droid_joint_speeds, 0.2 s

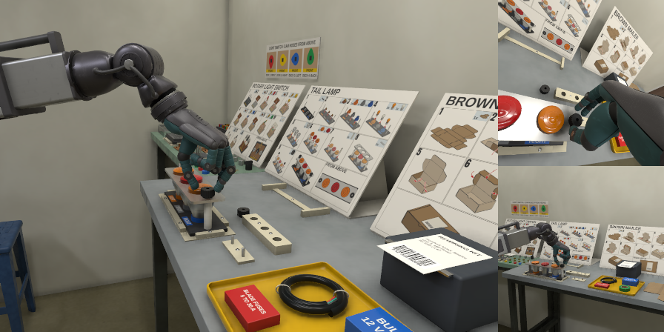R joints 8 101 87 0 -64 0, 712 -81 96, 0 -1 -100, 99 -14 0, 29, tips 15 26 122, 24 70 123, 6 69 123, -8 29 72, -17 31 63. Torso joints 510. Base. Camera 727 -732 282, 9 97 -23, 100 -9 3

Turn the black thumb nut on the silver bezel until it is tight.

[0.35, -0.04, 0.095, 1.44, -0.42, -2.47, 0.69, 0.000, 0.000, 0.000, 0.000, -0.002, -0.005, 0.000, 0.000, 0.000, 0.001, 0.003, 0.013, -0.002, 0.000, 0.006, 0.000, 0.000, 0.000, 0.00]
